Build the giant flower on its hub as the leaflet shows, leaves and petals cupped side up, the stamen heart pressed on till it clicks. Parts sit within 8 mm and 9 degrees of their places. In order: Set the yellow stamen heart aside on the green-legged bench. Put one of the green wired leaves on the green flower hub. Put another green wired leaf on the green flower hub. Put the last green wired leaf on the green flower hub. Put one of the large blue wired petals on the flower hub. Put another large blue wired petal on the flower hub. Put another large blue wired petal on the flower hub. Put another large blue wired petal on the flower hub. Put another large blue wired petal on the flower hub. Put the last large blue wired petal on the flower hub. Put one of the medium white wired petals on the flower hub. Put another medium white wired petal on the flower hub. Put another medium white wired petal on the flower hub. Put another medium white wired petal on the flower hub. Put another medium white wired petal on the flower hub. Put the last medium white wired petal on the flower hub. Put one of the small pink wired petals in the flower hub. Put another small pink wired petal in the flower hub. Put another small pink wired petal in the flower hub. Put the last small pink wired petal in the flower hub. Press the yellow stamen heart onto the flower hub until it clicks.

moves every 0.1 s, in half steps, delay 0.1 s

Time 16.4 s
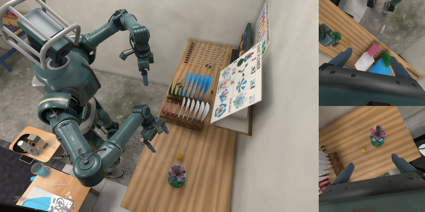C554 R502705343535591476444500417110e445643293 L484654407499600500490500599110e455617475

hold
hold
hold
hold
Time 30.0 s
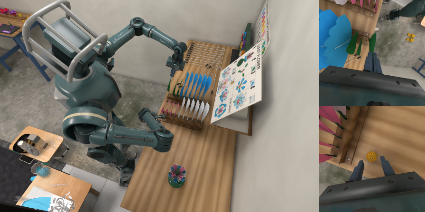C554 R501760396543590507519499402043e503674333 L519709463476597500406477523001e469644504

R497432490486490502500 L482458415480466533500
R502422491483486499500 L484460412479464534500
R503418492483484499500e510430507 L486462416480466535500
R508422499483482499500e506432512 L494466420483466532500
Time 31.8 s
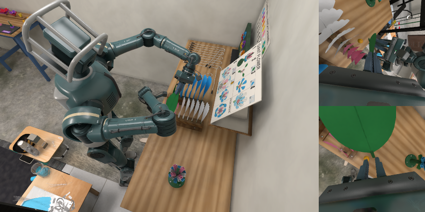C554 R506726398543590494545473415020e505646337 L523700416456576452423441476001e485649484

R518514499498500496500
R517522498
R514524498
R511520499
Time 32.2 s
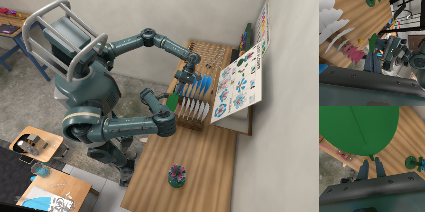C554 R509730397544589494544472415020e506648337 L523700416457576452423441476001e485649484

R507514498
hold
hold
R500500500500500500480
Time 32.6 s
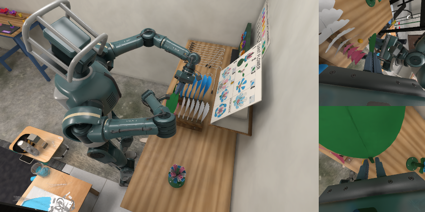C554 R510732397544589494544472415020e506649337 L523700416457576452423441476001e485649484

hold
hold
hold
hold
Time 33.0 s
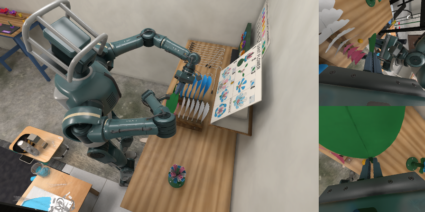C554 R510732397544589494544472415009e506649337 L523700416457576452423441476001e485649484

hold
L500500500500500500516
hold
hold
hold
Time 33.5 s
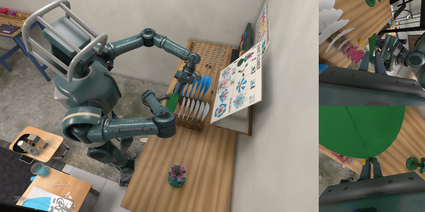C554 R510732397544589493544472415009e506649337 L523700416456576452423441476017e485649484

L503496502
L507486508
L512476514
L519468522
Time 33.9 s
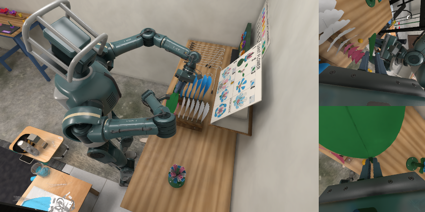C554 R510732397544589494544472415009e506649337 L525697418457576452423441476017e485648484

R504500495500504503500 L519472527501502498500
R509498485501508506500 L514486531505508494500
R517496465503516510500 L507508540510518487500
R529494442505526514500 L502530557513528480500
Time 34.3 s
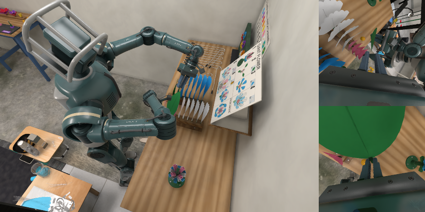C554 R512732393540591491540474412009e506649332 L528694425458580458418446479017e485646484

R541492420507536518500 L503546578517538475500
R548490401509546522500 L507554599522548471500e485490523
R550488389512550524500e470492391 L507552609524554468500
R549486387512552524500e462492392 L510542609523554470500
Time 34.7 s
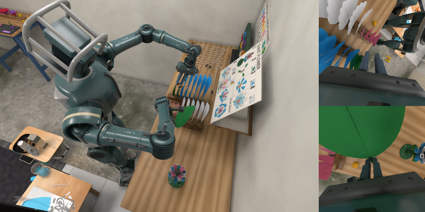C554 R522729372521597489512486402009e501648310 L529705446467593485406467504017e481644489

R547486387513552523500e456502400 L510536599521548476500
R544486387517552521500e451506409 L509530580516538482500
R541488385518554519500e446506416 L505524552511526489500
R538488385519554517500e448508430 L500522526506514492500
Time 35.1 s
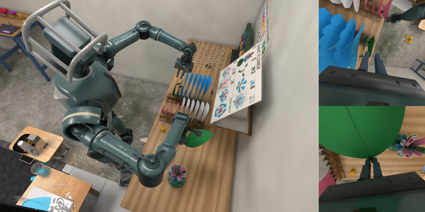C554 R532726346502600498473498404009e490649289 L531712463479598504407479529017e477643495

R536492384521552519500e448512437 L499518512502506497500
R533494384522554517500e449514448
R525506385523556515500e454516455
R517516387523556515500e458522463
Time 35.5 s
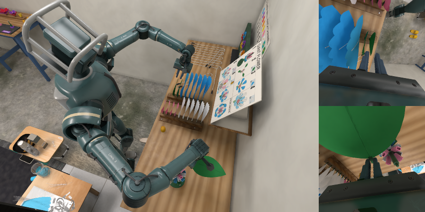C554 R538726320492598518436508424009e479652277 L531714465481598506407480531017e476645496

R505528395522552517500
R491546410521548516500
R477560425519546517500
R464574435523546520500
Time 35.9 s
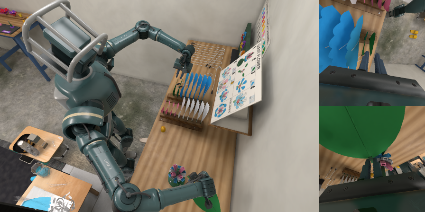C554 R536735300490592538411508455009e472658272 L531714465481598506407480531017e477644496

R458578450521540519500
R457570467517530518500
R464552488512522514500
R479532504507512508500
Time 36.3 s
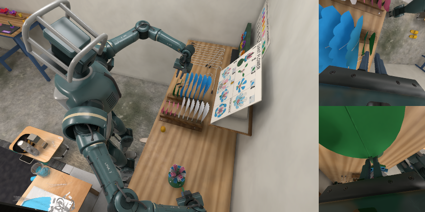C554 R527750292490584553402501479009e469665270 L531714465481598506407480531017e477644496

R490516507503506502500
hold
hold
R499500502
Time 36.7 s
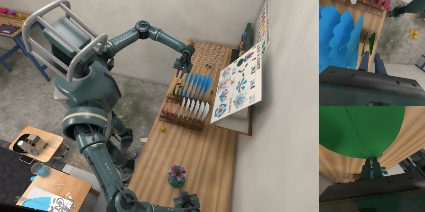C554 R526752293490583554402500482009e469666270 L531714465481598506407480531017e477644496

hold
R500500500
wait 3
R500496503 L498504499501500498500
R501494506500500497500 L498508499
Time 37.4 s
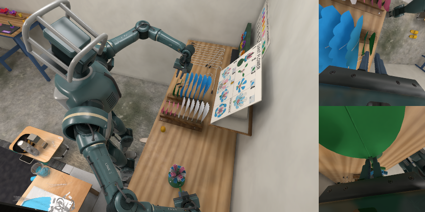C554 R526752293490583554402500482009e468666270 L531714465481598506407480531017e476644496

R501496508 L499510502
R500500510500500500500 L498510503
R497502510 L499510502
R497502510 L497510500
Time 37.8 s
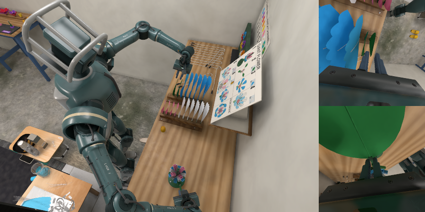C554 R526751295491584554402501482009e468666270 L531716465481598507407480531017e476645497

R498500509 L497510500
R498500509 L497510500
R497502510 L497512500
R497502510 L497512500
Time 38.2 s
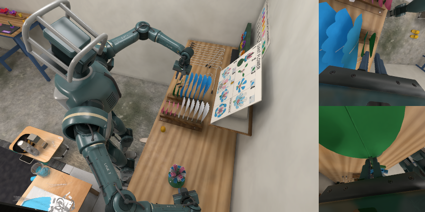C554 R526751297491584554402501482009e468665269 L530718465481598506407480531017e476646497

R498502509 L499510502
R498502509 L499510502
R497502510 L499510502
R497502510 L497510500
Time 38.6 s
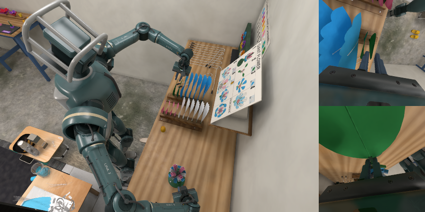C554 R525752299491584554402501482009e467665269 L530721465481598506407480531017e476647497

R497500510 L497510500
R497500510 L499510502
R500502510 L500506500
R500502510 L500502500
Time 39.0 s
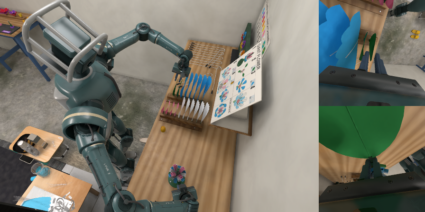C554 R525752301491584554402501482009e467665269 L529723465481598506407480531017e476648497

R497502510
R497500510
hold
hold
